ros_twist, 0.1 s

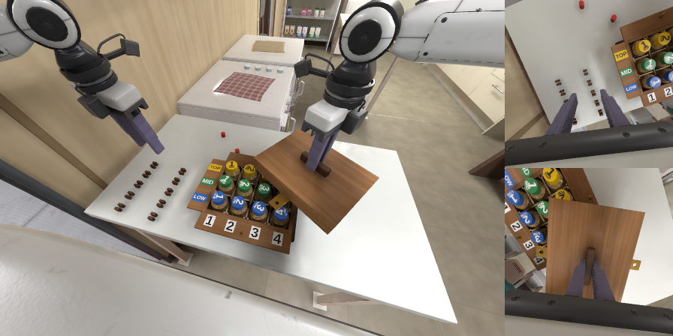R 451 -57 179, 0 0 -100, 82 -58 0, 16. L 395 363 188, 10 -2 -99, -21 -98 0, 51. Base. Head 15 51. Camera 144 20 501, 61 16 -78, 26 -97 0

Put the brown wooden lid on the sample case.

right_twist: {linear: {x: -0.060, y: 0.177, z: 0.000}, angular: {x: -0.01, y: -0.01, z: 0.73}}
right_gripper: {position: 0.000}
left_twist: {linear: {x: 0.000, y: 0.000, z: 0.000}, angular: {x: 0.00, y: 0.00, z: 0.00}}
left_gripper: {position: 0.051}
cmd_vel: {linear: {x: 0.000, y: 0.000}, angular: {z: 0.00}}
head: {pan: 0.00, tilt: 0.00}
